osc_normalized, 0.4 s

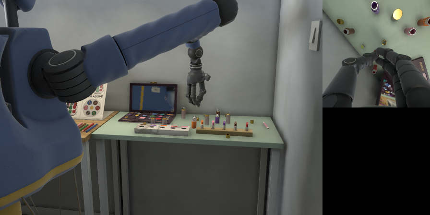R 884 -284 96, 14 1 -99, -95 29 -13, 0, tips 0 -7 176, 15 8 178, -15 8 178. Base. Camera -599 -966 459, 83 51 -24, 52 -86 -1

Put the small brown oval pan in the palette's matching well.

[-0.197, 0.513, -0.002, 0.004, -0.056, 0.118, 1.00, 0.000, 0.000, 0.000, 0.000, 0.000, 0.000, 0.000, 0.000, 0.000, 0.000, 0.000, 0.000]
